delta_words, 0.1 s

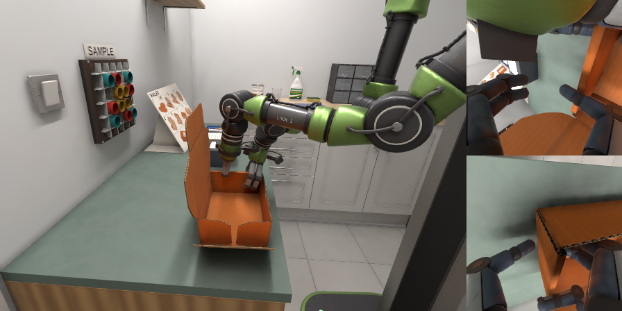R 59 395 700, -25 93 -26, 8 -25 -97, 25, tips 0 -21 129, 12 21 130, -12 21 130. L -11 318 746, -8 66 74, -12 73 -67, 43, tips 0 30 130, 12 -30 131, -12 -29 131. Base. Camera 1240, 1 38 93, 100 -3 0

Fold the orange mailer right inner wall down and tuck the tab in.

R left 2 down 1 away 1 tipaway 0 open 1t500500500i500500500m500500500 L up 17 near 1 tipaway 2 tipright 1 open 33t500527508i500493505m500493505 B500500500
